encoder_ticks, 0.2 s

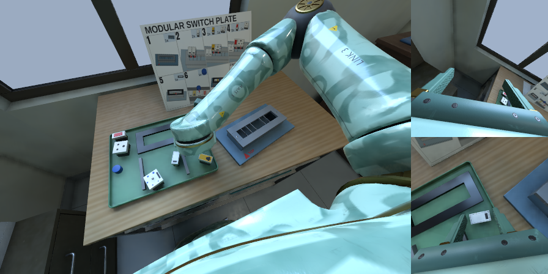R joints 115 20 -115 130 -154 105 100, 453 -93 781, 45 -14 -88, -30 -95 0, 59. L joints 98 107 -23 136 -118 106 18, 386 428 1150, 81 18 -56, 27 -96 9, 110. Torso joints 171. Base. Head -23 57. Camera 210 -27 1188, 50 -21 -84, -39 -92 0
3353,2273,740,3531,292,3246,3181,59,3162,3266,1786,3592,701,3257,2254,110,171,0,0,2048,1788,2701

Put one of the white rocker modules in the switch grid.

3354,2273,741,3530,294,3246,3180,19,3162,3266,1786,3592,701,3257,2254,110,171,0,0,2048,1790,2700
